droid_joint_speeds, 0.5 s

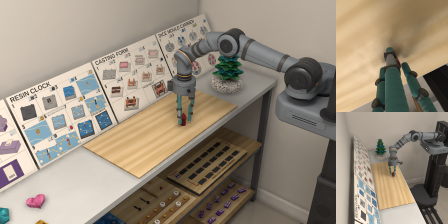R joints -85 82 73 55 -17 62 -24, 563 185 43, 0 0 -100, 19 -98 0, 42. Torso joints 902. Base. Camera -409 1508 1075, 53 -67 -52, -78 -63 1

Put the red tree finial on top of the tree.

[0.00, 0.00, 0.01, 0.00, 0.00, -0.01, 0.00, 0.67, 0.000, 0.000, 0.000, 0.000]
